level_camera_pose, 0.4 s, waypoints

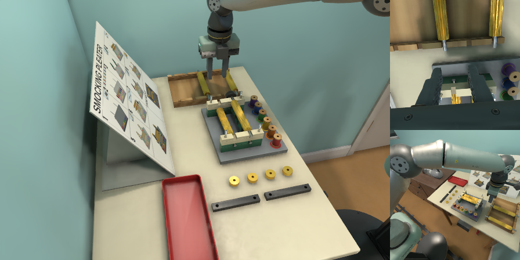R 63 487 734, -1 100 0, 98 1 21, 35. Camera 612, -1 71 71, 100 1 0
R516622433499600500598501521035

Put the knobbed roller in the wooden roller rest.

R533619398500600500598500522035
